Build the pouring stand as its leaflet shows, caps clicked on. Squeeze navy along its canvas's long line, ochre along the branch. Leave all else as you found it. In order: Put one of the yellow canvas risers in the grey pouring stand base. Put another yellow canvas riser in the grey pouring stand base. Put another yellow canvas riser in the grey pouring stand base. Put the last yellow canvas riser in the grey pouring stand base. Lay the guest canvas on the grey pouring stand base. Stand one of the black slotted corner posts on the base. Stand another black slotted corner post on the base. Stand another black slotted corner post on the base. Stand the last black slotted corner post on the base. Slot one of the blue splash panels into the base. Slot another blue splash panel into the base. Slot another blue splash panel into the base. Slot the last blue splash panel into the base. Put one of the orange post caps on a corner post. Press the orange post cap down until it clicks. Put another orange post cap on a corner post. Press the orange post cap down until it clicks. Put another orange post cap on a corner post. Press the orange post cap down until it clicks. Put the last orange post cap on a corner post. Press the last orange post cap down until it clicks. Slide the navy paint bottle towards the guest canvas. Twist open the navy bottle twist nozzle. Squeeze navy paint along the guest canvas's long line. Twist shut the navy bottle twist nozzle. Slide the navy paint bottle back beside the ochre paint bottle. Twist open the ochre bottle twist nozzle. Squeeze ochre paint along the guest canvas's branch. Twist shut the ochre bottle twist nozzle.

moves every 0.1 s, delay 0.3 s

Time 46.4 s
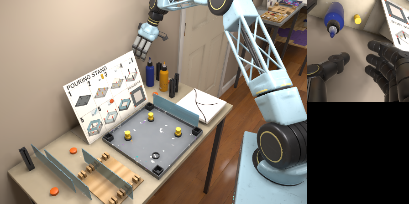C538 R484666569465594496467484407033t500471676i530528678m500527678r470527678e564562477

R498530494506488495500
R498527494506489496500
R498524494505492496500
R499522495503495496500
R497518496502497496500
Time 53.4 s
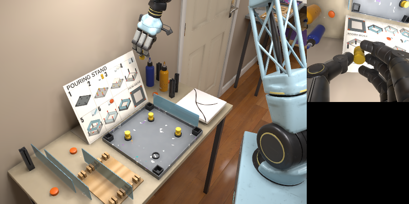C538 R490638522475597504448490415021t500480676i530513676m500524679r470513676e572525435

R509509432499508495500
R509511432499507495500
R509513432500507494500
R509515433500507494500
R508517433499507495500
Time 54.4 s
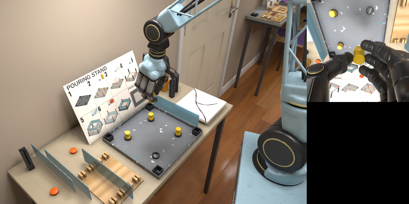C538 R500649456493599509427500431021t500479676i530514677m500523678r470514677e581512398

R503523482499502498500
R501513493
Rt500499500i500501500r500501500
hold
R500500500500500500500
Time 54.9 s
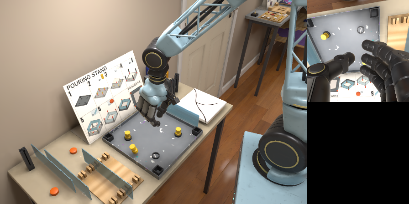C538 R502661438499600508422504437013t500481676i530516678m500517678r470516678e579512395

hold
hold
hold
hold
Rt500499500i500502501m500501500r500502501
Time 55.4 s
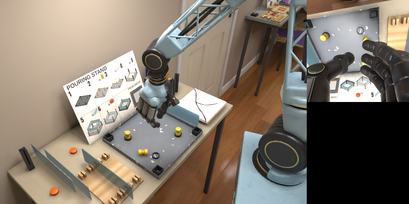C538 R502661437499600508423504437013t500481676i530517678m500517678r470517678e579512395

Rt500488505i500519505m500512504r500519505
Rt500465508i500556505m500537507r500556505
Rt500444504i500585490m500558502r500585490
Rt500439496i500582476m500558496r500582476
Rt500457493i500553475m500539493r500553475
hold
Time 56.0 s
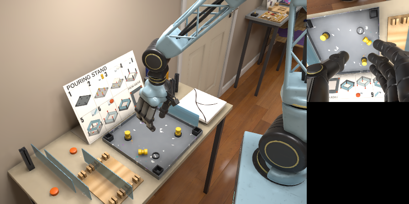C538 R502661437499600508423504437077t500452684i530570684m500552685r470570684e579512395

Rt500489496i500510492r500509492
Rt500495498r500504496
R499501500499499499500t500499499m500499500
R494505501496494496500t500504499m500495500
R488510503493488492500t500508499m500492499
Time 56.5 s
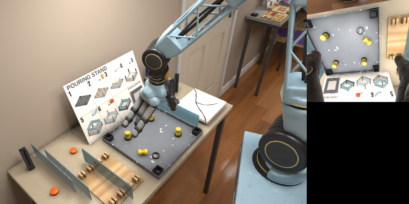C538 R502661437498600508423504437152t500409677i530623659m500590678r470621660e579512395

R482515505490483488500t500509499m500490499
R479518505488480486500t500510499m500490499e452520539
R478519505487479486500t500509500m500490500e448525537
R478519505487479486500t500508500m500490500e446528531
R478519504487479486500t500506500m500489500e445531527
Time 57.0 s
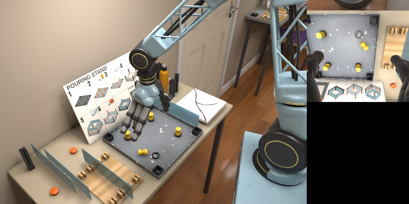C538 R497665438511599498436505423138t500418676i530623658m500579678r470621661e569515404

R478519504487479485500t500506500m500489500e445536527
R478520504487479485500t500507499m500489500
R478521504487479486500t500508499m500489500
R479523504488479486500t500508500m500489500
R482525502489481487500t500508500m500489500
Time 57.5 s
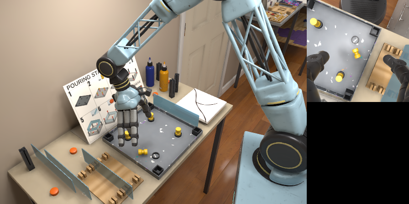C538 R486676441542590484474495404108t500430676i530623658m500561678r470621661e537534423

R488528501492486490500t500509500m500489500
R496528500496492495500t500509500m500488500
R502525500499497498500t500509500m500488500
R503519499t500509500m500488500
R502511500t500509500m500488500
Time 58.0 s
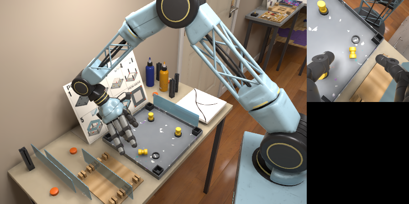C538 R479688442562577485499481402080t500441676i530623658m500544678r470621661e517555432

Rt500510500m500495500
R500500500t500511500m500495500
Rt500512500
Rt500512500
Rt500508500m500499500
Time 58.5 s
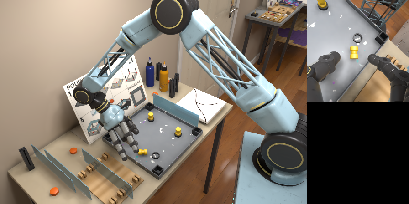C538 R479694442563577485500481402053t500455676i530623658m500531678r470621661e515558433

Rt500506498i500500499m500489497r500503498
Rt500501500i500501498m500500501r500504496
R500502500t500503500m500502501
R502511499t500506499i500503497m500494498r500500499
R505521498t500503500i500503497m500502500r500501499
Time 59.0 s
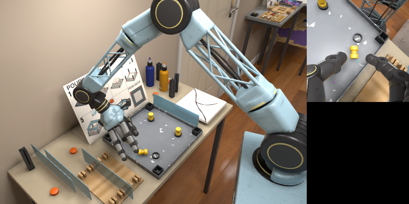C538 R479694442562577485500481402034t500466675i530622660m500524677r470622660e515558433

R506527498i500503497
R506527498i500503497
R505523499500499501500i500503497
R504519499i500503497
R503513499i500504496
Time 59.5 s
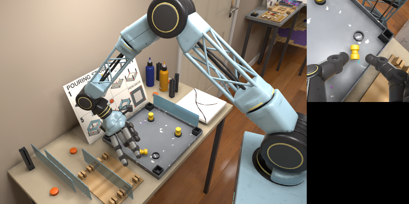C538 R481703441563576485500481402035t500469675i530617663m500527678r470625657e512563435

R503511499
R502510499i500506495
R502510499
R501506500
Ri500505496
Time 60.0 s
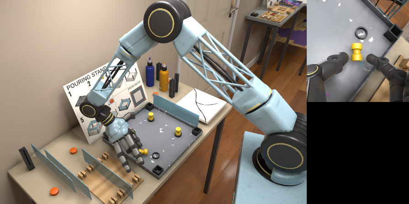C538 R483710440562577485501481402035t500469675i530615665m500528678r470625657e510566436

Rt500502501i500507494m500497500
Rt500505501m500493500
R501502499t500508501m500490500
Rt500509500m500495500
Rt500504500m500495500
